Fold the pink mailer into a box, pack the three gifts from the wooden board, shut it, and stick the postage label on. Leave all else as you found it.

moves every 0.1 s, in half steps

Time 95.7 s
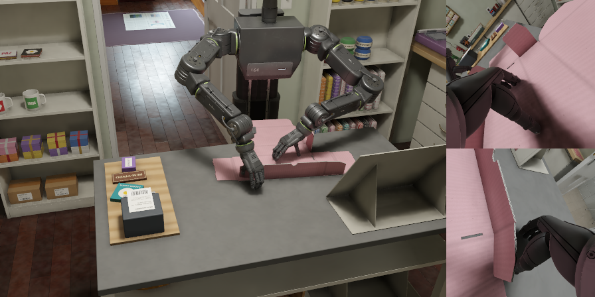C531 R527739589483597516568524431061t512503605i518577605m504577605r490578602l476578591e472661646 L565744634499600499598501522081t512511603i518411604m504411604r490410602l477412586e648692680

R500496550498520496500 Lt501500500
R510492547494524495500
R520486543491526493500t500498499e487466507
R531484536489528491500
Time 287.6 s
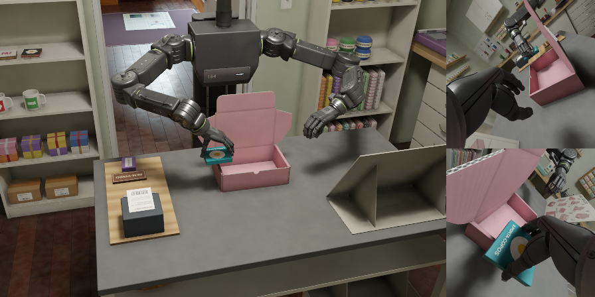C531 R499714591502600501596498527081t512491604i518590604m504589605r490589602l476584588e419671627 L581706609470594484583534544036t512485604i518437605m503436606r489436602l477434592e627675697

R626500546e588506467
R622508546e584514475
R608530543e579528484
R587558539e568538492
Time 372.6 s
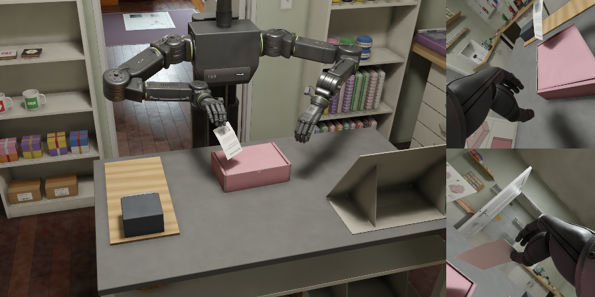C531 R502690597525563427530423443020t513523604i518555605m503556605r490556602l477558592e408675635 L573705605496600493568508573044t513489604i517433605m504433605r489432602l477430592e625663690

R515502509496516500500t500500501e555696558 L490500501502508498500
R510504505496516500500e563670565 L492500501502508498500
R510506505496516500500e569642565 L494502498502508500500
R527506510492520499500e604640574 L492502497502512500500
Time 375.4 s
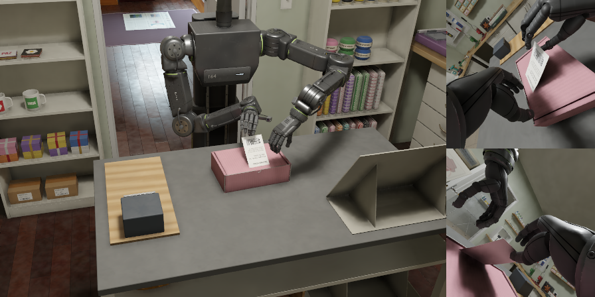C531 R528708611485552416505415447020t513523605i518555605m503556605r490556602l477558592e464733679 L551712598500600500590500543044t513489604i517433605m504433605r489432602l477430592e612666669

R490540525e492510551 L441514487
R490544523e490508549 L439514487498504500500
R491546519t500500499e491506543 L439516485500504500500
R493544515e493504537 L439516485500504500500
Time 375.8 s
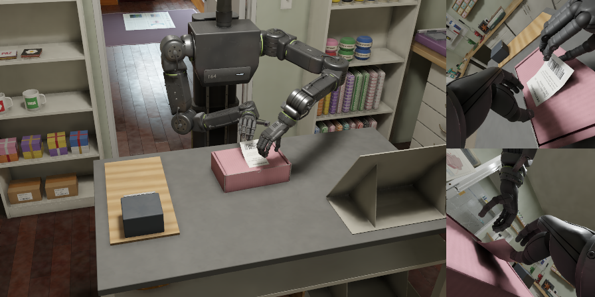C531 R526716615485552416505415447020t513523605i518555605m503556605r490556602l477558592e462735688 L541715595500600500591500541044t513489604i517433605m504433605r489432602l477430592e606667663

R495536510e496502530 L446522496
R497522506 L459538519
L475546532
L486544529
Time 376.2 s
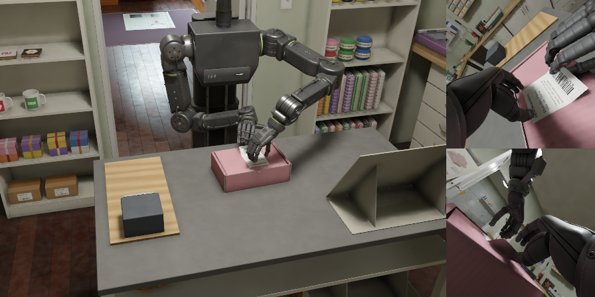C531 R526721616485552416505415447020t513523604i518555605m503556605r490556602l477558592e461736692 L534721597500600500592500540044t513489604i517433605m504433605r489432602l477430592e603670661

L493534517500502500500
R498500502 L497524506
L498516502
hold
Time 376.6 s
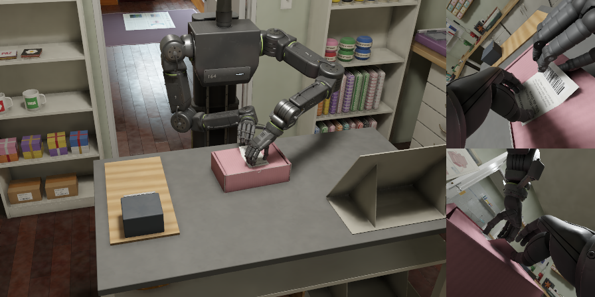C531 R526721616485552416505415447020t513523604i518555605m503556605r490556602l477558592e461735692 L533726599500600500592500539044t513490604i517433605m504433605r489432602l477430592e603672661

Lt500499500
Lm500499500
Li501499501
hold
hold
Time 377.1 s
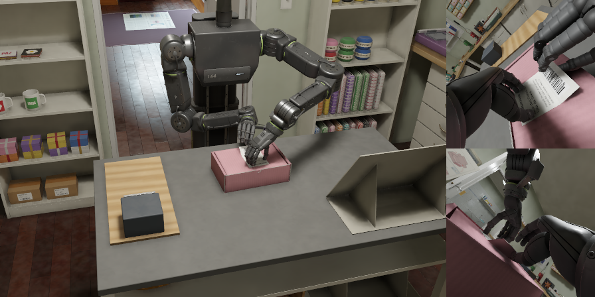C531 R526721617485552416505415447020t513523604i518555605m503556605r490556602l477558592e461736692 L533726599500600500592500539044t513490604i518433605m504432605r489432602l477430592e603672661

L498494506
L495484512
L488482531i500499500
Rt500500501 L484488545
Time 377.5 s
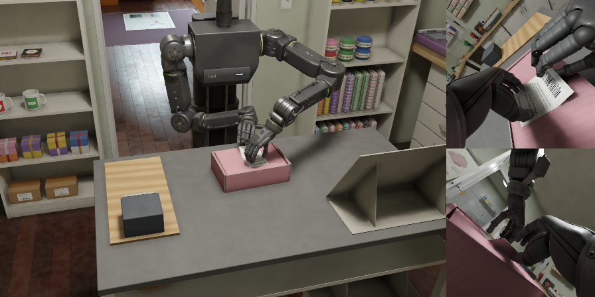C531 R526721616485552416505415447020t512523604i518555605m503556605r490556602l477558592e461736692 L532724601500600500592500539044t513489604i518432606m504432605r489432602l477430592e604671662

L487504541
L492514523
L497518508i500501500
L496516502
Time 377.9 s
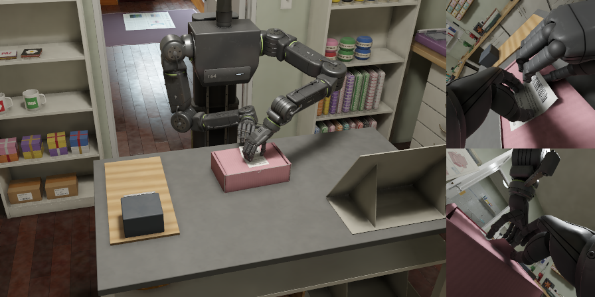C531 R526721617485552416505415447020t513523605i518555605m503556605r490556602l477558592e461736692 L531725605500600500592500539044t513489604i518432605m504432605r489432602l477430592e606672664

L498512502
hold
R497500506t500500499
R493498517
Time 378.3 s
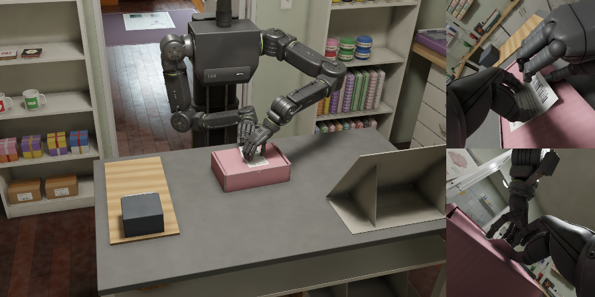C531 R526721617485552416505415447021t513522605i518555605m503556605r490556602l477558592e461735692 L531725605500600500592500539044t512489604i518433605m504432605r489432602l477430592e606672664

R488496527e494502529
R481494536e489502539
R473492542e484500553 Li499499500
R469494541e483498558
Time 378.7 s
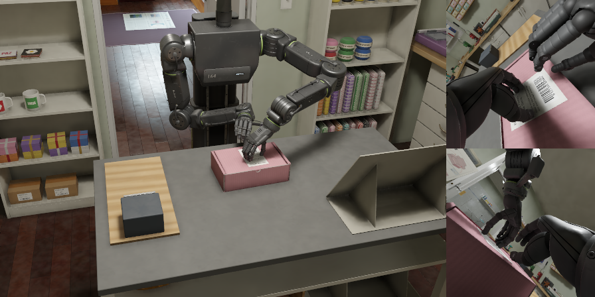C531 R523720623485552416505415447020t513523604i518555605m503556605r490556602l477558592e459736698 L531725606500600500592500539044t513489604i518433605m504432605r489432602l477430592e606672664

R478496526500502500500e489498543
R487498513
hold
hold
Lt500499501
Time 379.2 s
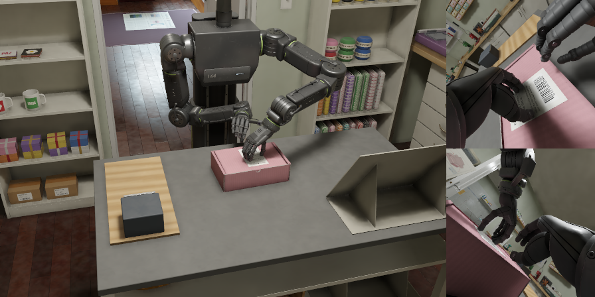C531 R520720626485552416504415447020t513523604i518555605m503556605r490556602l477558592e458736704 L531725606500600500592500539044t513489604i518433605m504432605r489432602l477430592e605672663

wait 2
R498500498
L500512500
hold
Lt500499500
Li500499501
hold
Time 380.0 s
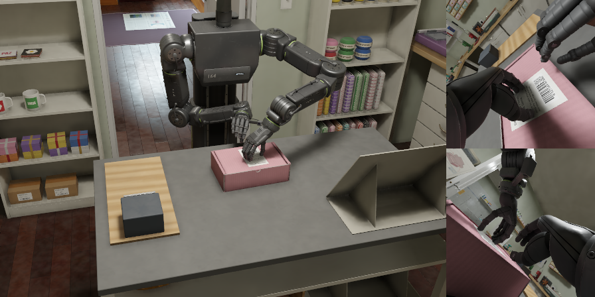C531 R520720625485552416504415447020t513523604i518555605m503556605r490556602l477558592e458736704 L531725606500600500592500539044t513489605i518433605m504432605r489432602l477430592e605672663

hold
R471482492504486502500 Li500498500
R445464486508472503500
R422450482512462505500e392498483 Lt499499499
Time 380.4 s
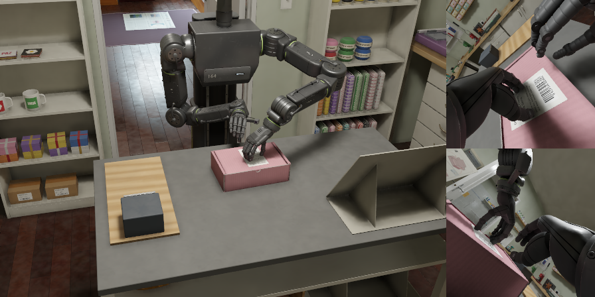C531 R517717624490554416509417445020t513523604i518555605m503556605r490556602l477558592e453736704 L531725606500600500592500539044t513488605i518432606m504432605r489432602l477430592e605672663

R416446481512460505500e378492462 L498510502
R415452465512460501500e366480435 L495496508
R413464447512460499500e353462414 L492484521500498498500
R430474448510468497500e373454420 L480482550e517480511
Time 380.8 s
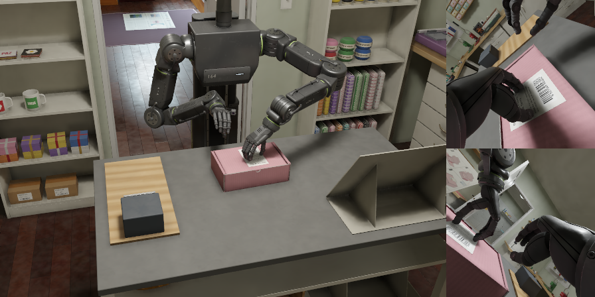C531 R503710618509560421524421443020t513523604i518555605m503556605r490556602l477558592e430733694 L531725607500600500592500539044t512488604i518431605m504432605r489432602l477430592e606672664

R457484469 L474486572t500501501i500501500e521480516
L479494566500500500500
R498498502
Lt501500500
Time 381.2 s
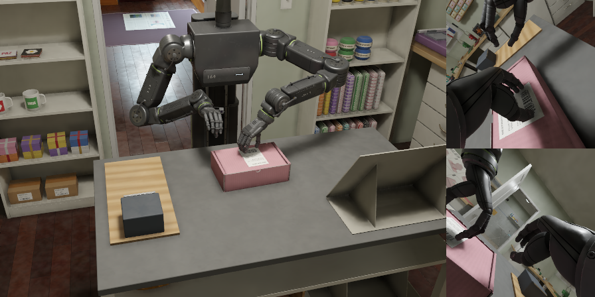C531 R498708614516562423528423443020t513523604i518555605m503556605r490556602l477558592e420729688 L527723617501600500592500540045t512489605i518432606m504432605r489432602l477430592e609669666

hold
hold
L498498502
hold
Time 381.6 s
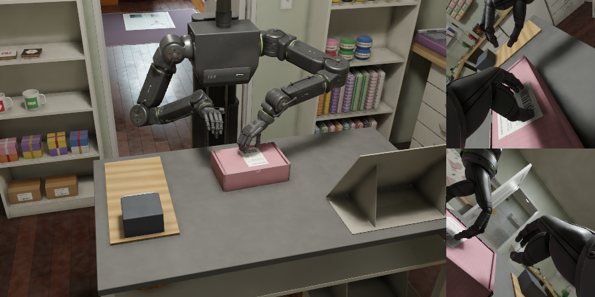C531 R498708614516562423528423443020t513523604i518555605m503556605r490556602l477558592e420729688 L527723616500600500592500540044t513489605i518432606m504432605r489432602l477430592e609669666

hold
R500500504
R500500504
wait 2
R477494466506486500500 L498506502
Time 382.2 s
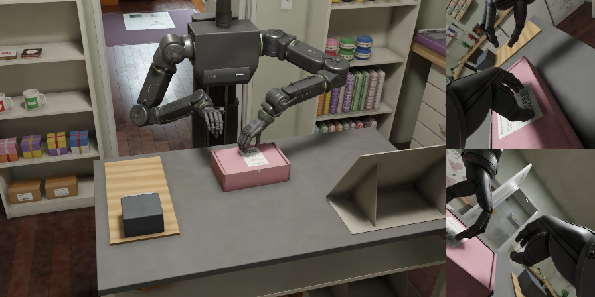C531 R498708615516562423527423443020t513523604i518555605m503556605r490556602l477558592e420729689 L527723617500600500592500540044t513489605i518432606m504432605r489432602l477430592e609669666

R452486432512470501500 L498512504
R439480413516462501500e359370391 L498516502
R441476417516462499500e347300370 L498514500
R445478422514466499500e365254373 L498510502
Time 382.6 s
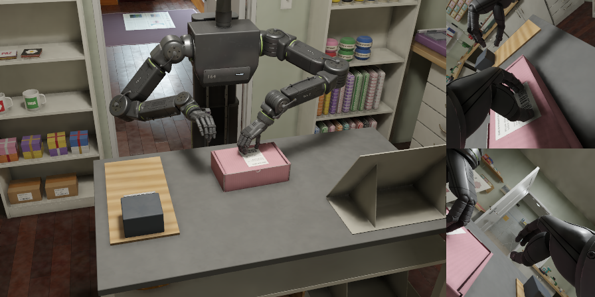C531 R491706602530568433539427444020t513523604i518555605m503556605r490556602l477558592e400710672 L527725617500600500592500540044t513489605i518433605m504432605r489432602l477430592e609670666

R442482422514470501500e400252404 L502510504
R433486419516474503500e440298449 L502512504t500499500
R429484415518472501500e468352479 Li500498500
R428482410518468501500e485396487
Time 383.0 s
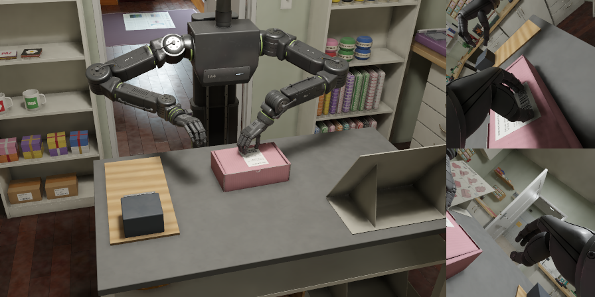C531 R482703589541573445549431446020t513523604i518555605m503556605r490556602l477558592e386674659 L527725617500600500592500540044t512489604i517433605m504432605r489432602l477430592e609670666

R439484421516470501500
R460490449510480501500
hold
Li501497501
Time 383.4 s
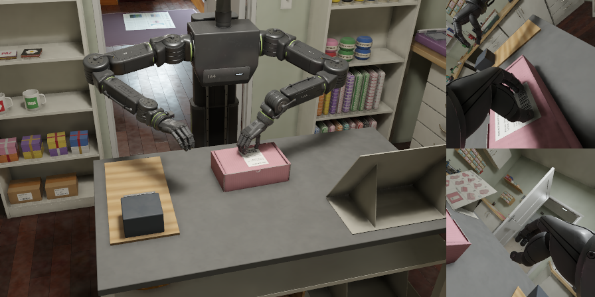C531 R473702579548576456556435449020t513523604i518555605m503556605r490556602l477558592e386666658 L527725617500600500592500540044t512490604i517434605m504432605r489432602l477430592e609670666

R502498502
hold
Lt500498500
Li501496500
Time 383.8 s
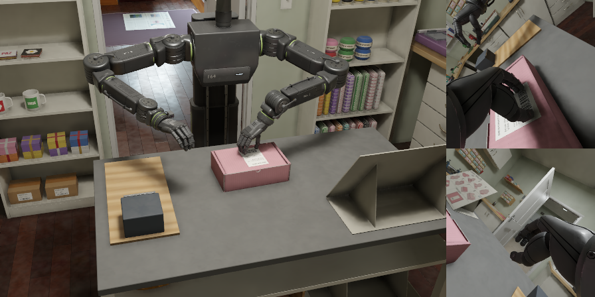C531 R474701579548576456556435449020t513523604i518555605m503556605r490556602l477558592e386666658 L527725617500600500592500540044t513489604i518433605m504432605r489432602l477430592e609670666

hold
hold
R502500500
hold
hold
Li500496501m500501500
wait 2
L500498502
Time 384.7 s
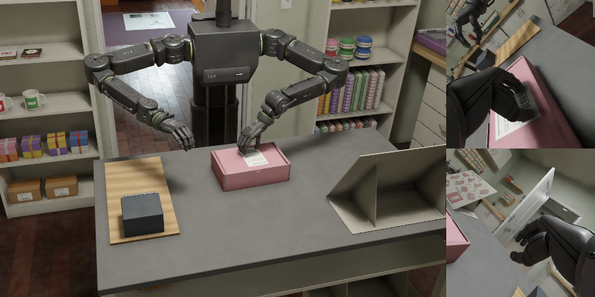C531 R474701579548576456556435449020t513523604i518555605m503556605r490556602l477558592e386666657 L527725617500600500592500540044t512489604i517433605m504433605r489432602l477430592e609670666

L502478502500498500500
L510448501498486502500
L524424502494472504500t500501500i500501500
L552424500492462505500i500503499
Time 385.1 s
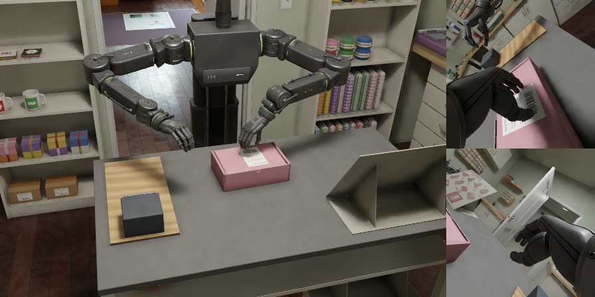C531 R474702578548576456556435449020t513523604i518555605m503556605r490556602l477558592e386666658 L528718616499600499589502546044t512488604i518429606m504433605r489432602l477430592e611667668

L580440495493460507500
L598458492495458506500
L606468491495458506500
L606474491493458507500e544488577
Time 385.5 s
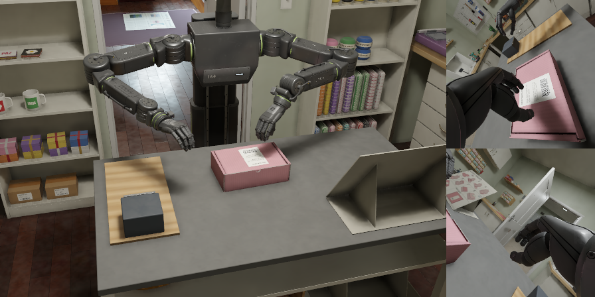C531 R474702579548576456556435449020t513523604i518555605m503556605r490556602l477558592e386666658 L543709615496600494574507567044t512489604i518432605m504433605r489432602l477430592e620664680

L608476491493458507500e540486577
L606476491493458507500
L608476491495458506500
L607474489493458507500
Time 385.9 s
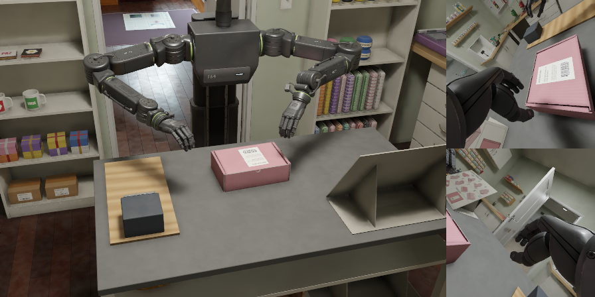C531 R474702579548576456556435449020t513523604i518555605m503556605r490556602l477558592e386666658 L562705612494599488554513583044t512489604i518432605m504433605r489432602l477430592e627662693

L602476490492462505500
L570484494494472502500
hold
hold
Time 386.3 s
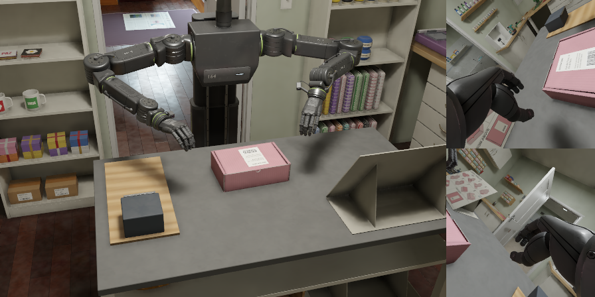C531 R474702579548576456556435449020t513523604i518555605m503556605r490556602l477558592e386666658 L575702611493598484538517591044t512489604i518432605m504433605r489432602l477430592e629662701

L500498502
hold
L500498502
hold
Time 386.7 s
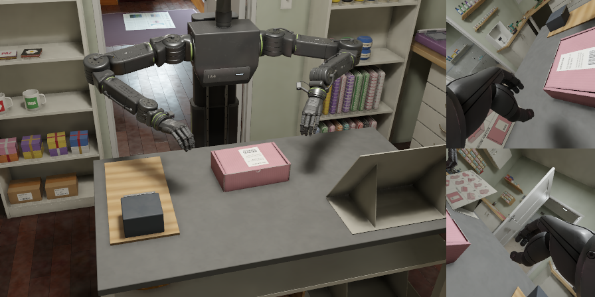C531 R474702579548576456556435449020t513523604i518555605m503556605r490556602l477558592e386666658 L575702610494599484538517591044t512489604i518432605m504433605r489432602l477430592e629662701

hold
hold
hold
hold
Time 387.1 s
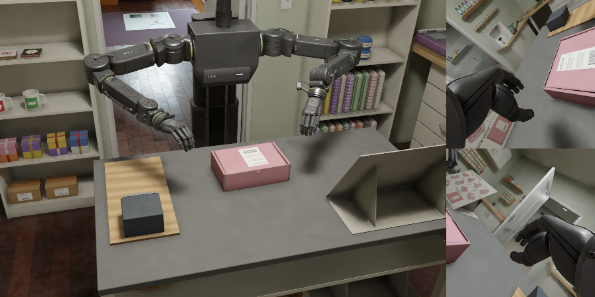C531 R474702579548576456556435449020t513523604i518555605m503556605r490556602l477558592e386666658 L575702610494599484538517591044t512489604i518432605m504433605r489432602l477430592e629662701

hold
hold
hold
hold
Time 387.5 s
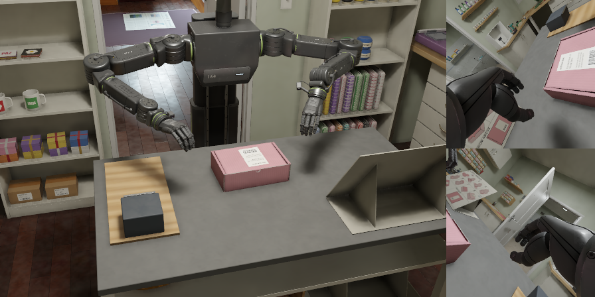C531 R474702579548576456556435449020t513523604i518555605m503556605r490556602l477558592e386666658 L575702610494599484538517591044t512489604i518432605m504433605r489432602l477430592e629662701

done
